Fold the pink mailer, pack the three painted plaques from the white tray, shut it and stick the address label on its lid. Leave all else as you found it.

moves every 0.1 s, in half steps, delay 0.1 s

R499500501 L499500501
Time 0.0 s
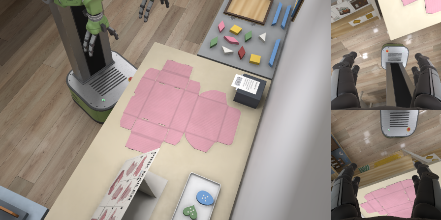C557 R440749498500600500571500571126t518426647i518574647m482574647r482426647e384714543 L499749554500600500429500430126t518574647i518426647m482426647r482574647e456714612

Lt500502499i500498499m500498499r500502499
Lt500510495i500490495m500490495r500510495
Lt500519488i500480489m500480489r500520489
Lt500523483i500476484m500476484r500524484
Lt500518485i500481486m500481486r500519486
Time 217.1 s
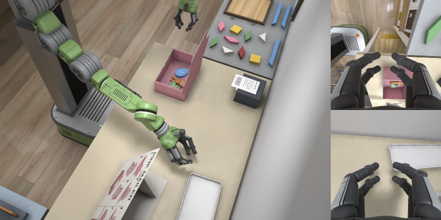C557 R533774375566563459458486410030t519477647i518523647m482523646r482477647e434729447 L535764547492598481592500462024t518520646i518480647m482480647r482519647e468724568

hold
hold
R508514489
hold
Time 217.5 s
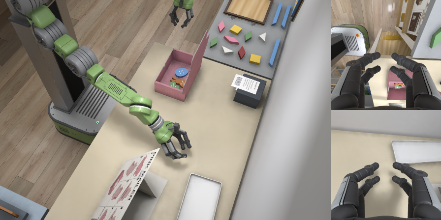C557 R531776378565564460458486410030t519477647i518523647m482523646r482477647e430728452 L533765549491598481592501462024t518520646i518480647m482480647r482519647e464724573

hold
hold
hold
hold
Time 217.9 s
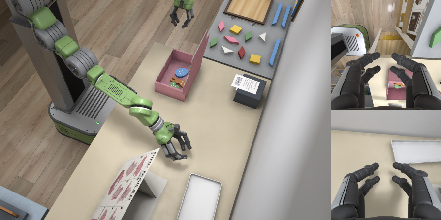C557 R530775378566564460458486410030t519477647i518523647m482523646r482477647e429729452 L531764550492598481593500462024t518520646i518480647m482480647r482519647e463724573

hold
hold
R491476522491488509500 L504494496t500503500i500498500m500497500r500503500
R484454544482474518500 L511488490i500497500r500504500
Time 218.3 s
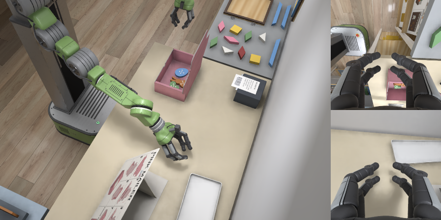C557 R531775378565564460459485410030t519477647i518523647m482523646r482477647e430729452 L533765549491598481592501462024t518520646i518480647m482480647r482519647e463724573

R487460542473460527500 L514488488498500501500
R492476529466450535500i500499500e504494500 L517490489e521480494
R496484522464444536500e509488496 L518490487
R496486522466442535500 L517490485499498498500
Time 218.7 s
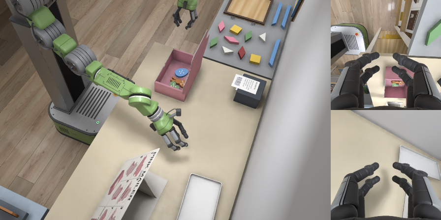C557 R528768387563570466495459409030t519477647i518523647m482523646r482477647e428729455 L536762547491598480592501462030t518523647i518477647m482477647r482523647e467721572

R492484524468442534500 L515490486497498499500
R490482525469442531500 L516490487
R493482526468440529500 L516488487
R495484525470438529500 L516490487
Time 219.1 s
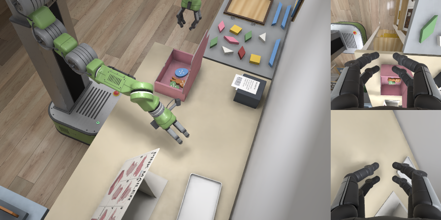C557 R527765392558577474544443431029t519477647i518523647m482523646r482477647e429726455 L540761543491597479593501463030t518523647i518477647m482477647r482523647e471718570

R494484523471436528500 L518490487498500501500
R491484522473436527500 L517492485
R494484523474434524500 L517492485497498499500
R492484524473434522500 L517490485497498499500
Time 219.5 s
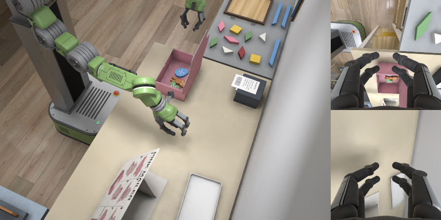C557 R526762397552584483580445475029t519477647i518523647m482523646r482477647e431723454 L545759540490597478593501463030t518523647i518477647m482477647r482523647e476715569

R492482524474434520500 L515492486
R492484524476432519500 L515492486497500499500
R495486525478430518500 L518490487497498499500
R495484525479430517500 L516488487497498499500
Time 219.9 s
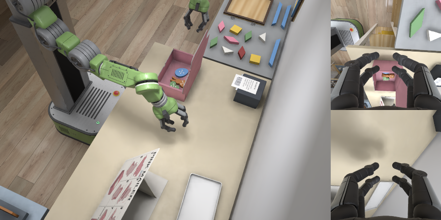C557 R524759403546588491586458529029t519477647i518523647m482523646r482477647e434720453 L549757536490597477593501463030t518523647i518477647m482477647r482523647e480713567

R494484523480430514500 L515486486
R492486524481430512500 L513484487498500501500
R492484524483428511500 L514482488
R492484524485428510500 L514484488497498499500
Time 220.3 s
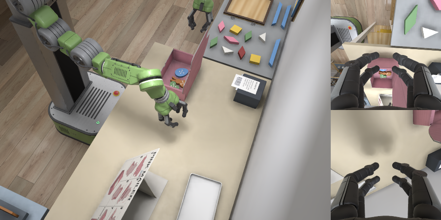C557 R523757408539592500561474575029t519477647i518523647m482523646r482477647e436716452 L553755533489596475593501464030t518523647i518477647m482477647r482523647e484710566

R492484524486428507500 L514486488497498499500
R492486524486426507500 L514484488
R492484524487426504500 L513484487497500499500
R494484523490426503500 L513486485
